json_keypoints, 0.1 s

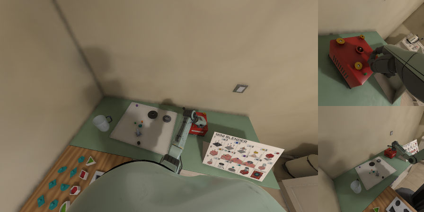R 358 -543 142, 0 0 -100, -28 -96 0, 0, tips 42 93 114, 36 129 146, 7 48 77, -13 45 71. Base. Head -29 49. Camera 100 -35 952, 57 -31 -76, -48 -88 0
{"arm": {"points": [358.4, -543.3, 261.7, 361.0, -533.8, 141.7, 355.3, -553.0, 141.7], "thumb": [41.7, 93.1, 113.7], "index": [36.2, 128.7, 146.0], "middle": [6.9, 48.4, 77.4], "ring": [-13.1, 45.1, 70.9]}, "base": [0.0, 0.0, 0.000], "head": [-0.499, 0.861]}

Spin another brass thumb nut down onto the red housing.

{"arm": {"points": [341.5, -570.3, 261.6, 344.5, -560.4, 141.6, 338.8, -579.6, 141.6], "thumb": [41.7, 93.1, 113.6], "index": [36.6, 132.1, 144.8], "middle": [6.9, 48.4, 77.0], "ring": [-13.2, 45.5, 70.7]}}
